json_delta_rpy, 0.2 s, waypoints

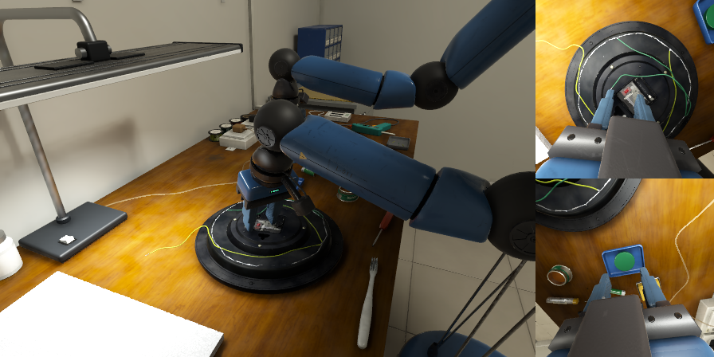R 611 -135 88, 0 0 -100, 100 -1 0, 53. L 557 124 66, 27 -21 -94, -63 -78 0, 38. Camera 319 601 428, 37 -81 -46, -91 -41 -2

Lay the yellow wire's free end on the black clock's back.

{"right": {"position": {"x": 0.1, "y": -0.1, "z": 0.0}}, "left": {"position": {"x": -6.0, "y": 7.2, "z": 32.7}, "rotation": {"roll": 0.7, "pitch": -0.2, "yaw": -1.5}, "grip": 0.28}}
